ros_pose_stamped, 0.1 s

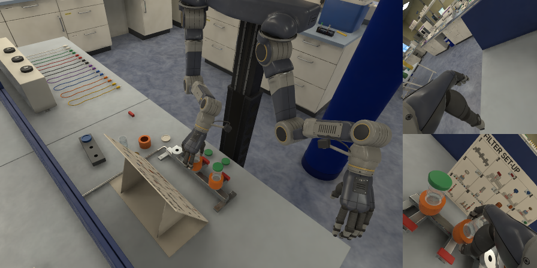R 391 148 109, -1 -1 -100, 98 18 -1, 62, tips 15 8 124, 24 85 126, 6 85 126, -10 40 65, -22 39 59. L 343 659 283, -1 0 -100, -87 -50 0, 96, tips 15 12 123, 21 -106 124, 4 -106 125, -13 -107 122, -28 -104 102. Base. Camera 874 627 895, -53 -50 -68, -71 70 4
right_pose: {position: {x: 0.3911, y: 0.1480, z: 0.1087}, orientation: {x: -0.642, y: -0.767, z: 0.006, w: 0.002}}
right_gripper: {position: 0.0621}
right_thumb: {thumb_x: 0.0148, thumb_y: 0.0081, thumb_z: 0.1244}
right_index: {index_x: 0.0243, index_y: 0.0854, index_z: 0.1257}
right_middle: {middle_x: 0.0065, middle_y: 0.0851, middle_z: 0.1255}
right_ring: {ring_x: -0.0097, ring_y: 0.0401, ring_z: 0.0653}
right_little: {little_x: -0.0215, little_y: 0.0389, little_z: 0.0595}
left_pose: {position: {x: 0.3432, y: 0.6592, z: 0.2832}, orientation: {x: 0.865, y: -0.501, z: -0.004, w: 0.001}}
left_gripper: {position: 0.0960}
left_thumb: {thumb_x: 0.0150, thumb_y: 0.0120, thumb_z: 0.1231}
left_index: {index_x: 0.0211, index_y: -0.1057, index_z: 0.1242}
left_middle: {middle_x: 0.0040, middle_y: -0.1062, middle_z: 0.1253}
left_ring: {ring_x: -0.0125, ring_y: -0.1069, ring_z: 0.1216}
left_little: {little_x: -0.0281, little_y: -0.1044, little_z: 0.1022}
base: {forward: 0.0000, left: 0.0000, turn_left: 0.000}

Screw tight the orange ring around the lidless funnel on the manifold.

right_pose: {position: {x: 0.3909, y: 0.1487, z: 0.1090}, orientation: {x: -0.461, y: -0.887, z: 0.002, w: 0.002}}
right_gripper: {position: 0.0627}
right_thumb: {thumb_x: 0.0146, thumb_y: 0.0083, thumb_z: 0.1244}
right_index: {index_x: 0.0243, index_y: 0.0847, index_z: 0.1257}
right_middle: {middle_x: 0.0064, middle_y: 0.0845, middle_z: 0.1256}
right_ring: {ring_x: -0.0097, ring_y: 0.0399, ring_z: 0.0660}
right_little: {little_x: -0.0213, little_y: 0.0389, little_z: 0.0595}
left_pose: {position: {x: 0.3432, y: 0.6594, z: 0.2832}, orientation: {x: 0.865, y: -0.501, z: -0.004, w: 0.000}}
base: {forward: 0.0000, left: 0.0001, turn_left: 0.000}
